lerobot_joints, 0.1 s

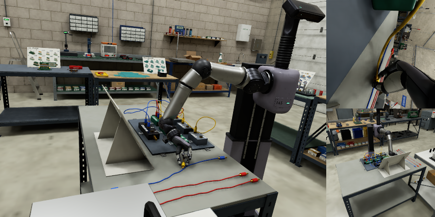R joints 146 72 -57 81 59 -70 141, 275 -511 12, 72 -18 -67, 24 97 0, 3, tips 12 30 105, 13 54 106, 5 37 63, -8 34 55. Torso joints 829. Base. Camera 1104 -745 503, -95 15 -29, 13 99 8
{"j1.pos": 146.2, "j2.pos": 72.0, "j3.pos": -57.1, "j4.pos": 81.4, "j5.pos": 58.8, "j6.pos": -70.3, "j7.pos": 141.0, "grip.pos": 4, "thumb_x.pos": 12.5, "thumb_y.pos": 29.7, "thumb_z.pos": 104.8, "index_x.pos": 12.5, "index_y.pos": 53.9, "index_z.pos": 106.1, "middle_x.pos": 5.1, "middle_y.pos": 36.6, "middle_z.pos": 62.6, "ring_x.pos": -8.1, "ring_y.pos": 33.7, "ring_z.pos": 55.4, "t1.pos": 829.3, "forward.pos": 0.0, "left.pos": 0.0, "turn_left.pos": 0.0}

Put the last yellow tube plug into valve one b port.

{"j1.pos": 146.7, "j2.pos": 69.4, "j3.pos": -58.9, "j4.pos": 83.2, "j5.pos": 60.1, "j6.pos": -71.2, "j7.pos": 141.0, "grip.pos": 1, "thumb_x.pos": 14.0, "thumb_y.pos": 43.4, "thumb_z.pos": 100.3, "index_x.pos": 15.0, "index_y.pos": 37.8, "index_z.pos": 101.2, "middle_x.pos": 5.1, "middle_y.pos": 36.6, "middle_z.pos": 59.5, "ring_x.pos": -8.1, "ring_y.pos": 33.7, "ring_z.pos": 53.4, "t1.pos": 829.2, "forward.pos": -0.1, "left.pos": 0.0, "turn_left.pos": 0.0}
